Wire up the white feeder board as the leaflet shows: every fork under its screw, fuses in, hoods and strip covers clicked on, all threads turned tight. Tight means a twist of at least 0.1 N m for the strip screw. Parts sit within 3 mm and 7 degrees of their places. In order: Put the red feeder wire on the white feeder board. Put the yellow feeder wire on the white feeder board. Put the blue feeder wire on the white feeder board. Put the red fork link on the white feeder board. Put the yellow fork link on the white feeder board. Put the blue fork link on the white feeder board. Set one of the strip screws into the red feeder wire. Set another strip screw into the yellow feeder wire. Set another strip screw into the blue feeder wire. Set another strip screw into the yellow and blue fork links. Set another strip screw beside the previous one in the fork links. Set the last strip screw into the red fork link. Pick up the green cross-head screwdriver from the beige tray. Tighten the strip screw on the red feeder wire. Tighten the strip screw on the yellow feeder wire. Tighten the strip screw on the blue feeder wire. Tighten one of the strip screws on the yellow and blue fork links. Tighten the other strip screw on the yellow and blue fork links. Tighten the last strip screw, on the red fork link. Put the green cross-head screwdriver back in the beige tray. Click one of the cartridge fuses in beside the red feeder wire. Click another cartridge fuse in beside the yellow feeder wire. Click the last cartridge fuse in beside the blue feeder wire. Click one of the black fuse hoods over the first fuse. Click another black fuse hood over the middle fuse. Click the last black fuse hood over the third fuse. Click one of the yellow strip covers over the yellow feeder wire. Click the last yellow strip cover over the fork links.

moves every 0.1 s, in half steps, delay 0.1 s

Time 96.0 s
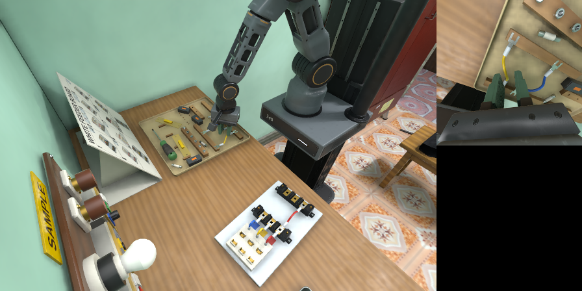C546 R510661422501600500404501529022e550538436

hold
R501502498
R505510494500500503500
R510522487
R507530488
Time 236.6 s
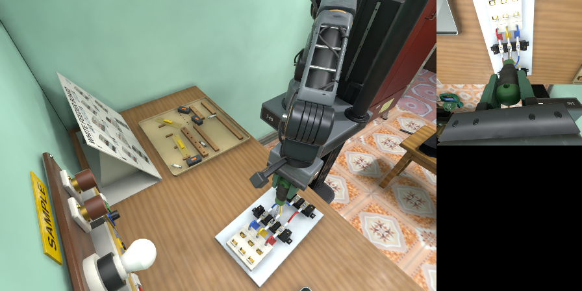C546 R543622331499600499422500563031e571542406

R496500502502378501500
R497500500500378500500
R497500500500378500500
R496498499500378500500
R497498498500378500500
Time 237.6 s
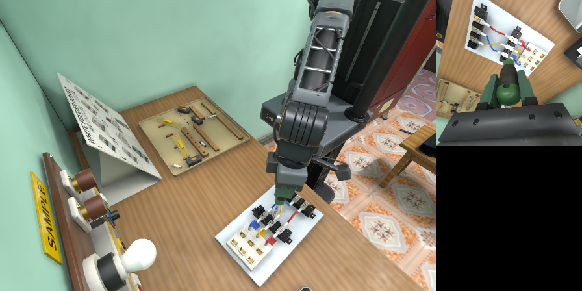C546 R541622331502600500485500401031e570543405

R500504503500582500500
R502502504500604500500
R503502502500608500500
R503502502500608500500
R503502500501602498500
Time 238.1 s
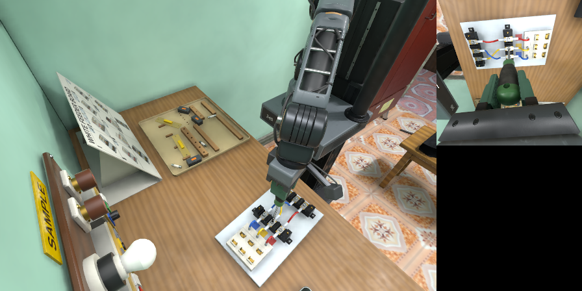C546 R542623331501600498426499432031e570542406

R500502500501566498500
R500502500501526498500
hold
hold
R502502501500530500500
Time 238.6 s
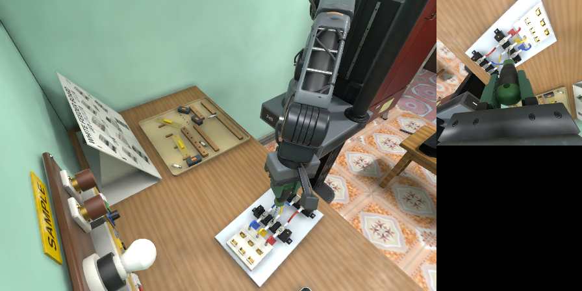C546 R542623331500600498403499474031e570542406

R502502501500556500500
R502502501501544498500
R500502500501520498500
hold
hold
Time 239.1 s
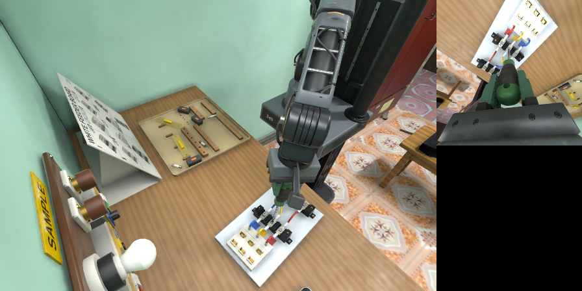C546 R542623331499600498400499500031e571542406

R500490500500500500500
R500480500500496500500
R499474502500478500500
R496478505500454500500
R494494505501426498500
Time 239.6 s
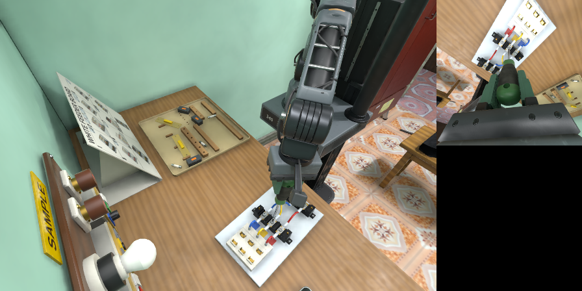C546 R542620332499600498400499494031e571541407

R491498506501408498500
R491498508500400500500
R492500507500398500500
R492500507500396500500
R492500507500396500500
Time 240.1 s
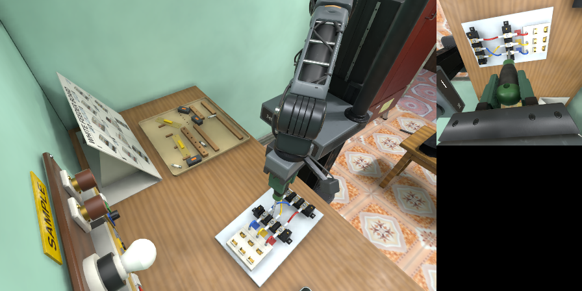C546 R540620333501600499435500424031e570541408

R491500508499398502500
R491500508499398502500
R490498507500398500500
R491498506502400501500
R494500505502410501500
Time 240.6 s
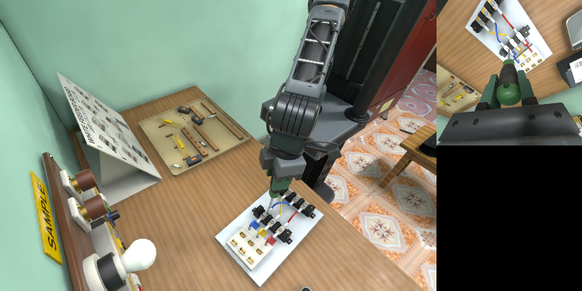C546 R538620335502600500524499403031e569541408

R495500506500424500500
R496500505500456500500
R499498502500484500500
hold
hold
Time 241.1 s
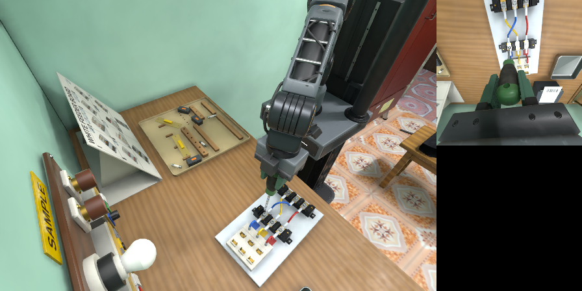C546 R537620336501600501570500429031e569541409

R498512499498500499500
R498524499498506499500
R500520500501546498500
R499506502500592500500
R500502503500614500500
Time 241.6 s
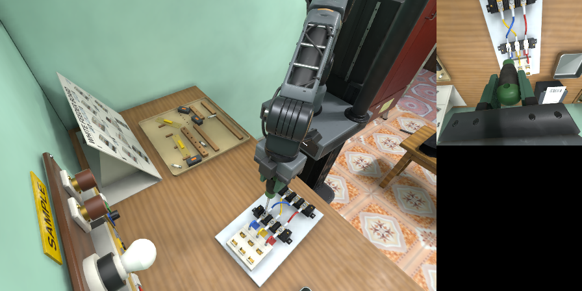C546 R537622336502600500560499420031e568542408

R500502503500620500500
R500502503501620498500
R502502504500618497500
R503504502500618497500
R504504501500620497500
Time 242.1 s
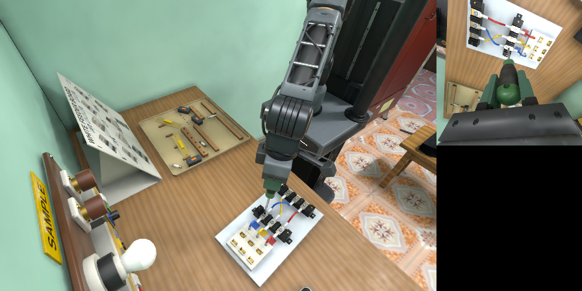C546 R536623337501600499459499409031e569541409

R504504501500620497500
R504504501500620497500
R506502499500618497500
R505502496500618497500
R505502496498620499500
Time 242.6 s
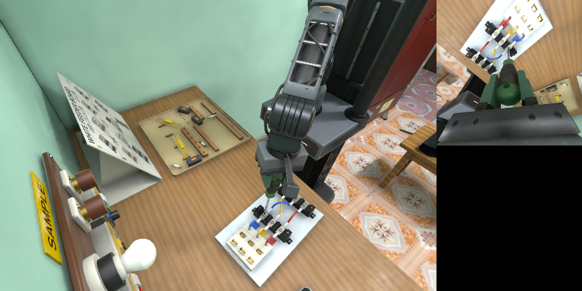C546 R537623337499600499400499494031e569540409

R504502498497620498500
R502502497497620498500
R502502494497620498500
R502502494498620499500
R502502494497620500500
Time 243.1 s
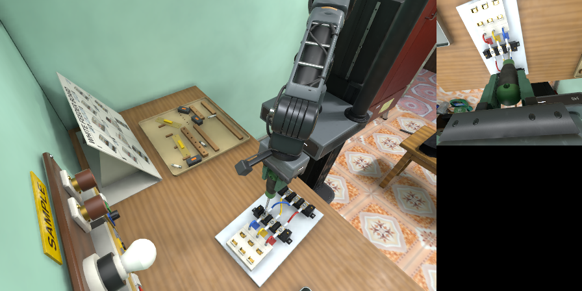C546 R538623337499600501449499586031e570541409

R501502496497618500500
R498502496497620500500
R498502496497620500500
R498502496497618500500
R497502498497618500500
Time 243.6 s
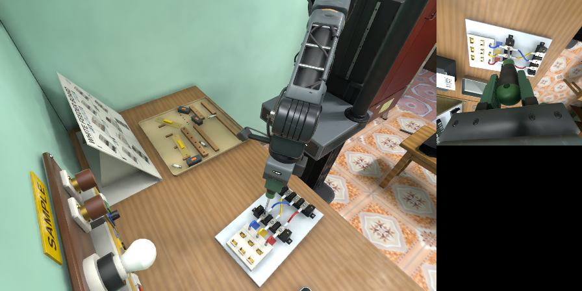C546 R538623336499600502553499585031e569542407

R497502498497620500500
R496502499497620500500
R496502499500610500500
R498502499500572500500
hold
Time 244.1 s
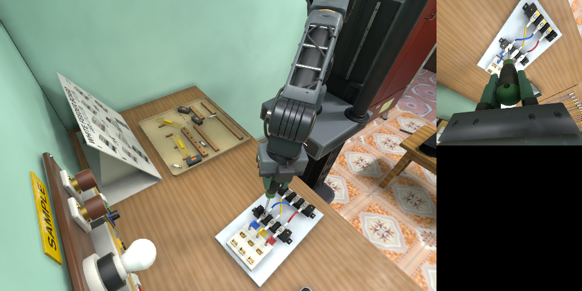C546 R537623336501600501600499495031e568542407

R500502500
hold
R498502499500496500500
R500496500500474500500
R501488498499446502500
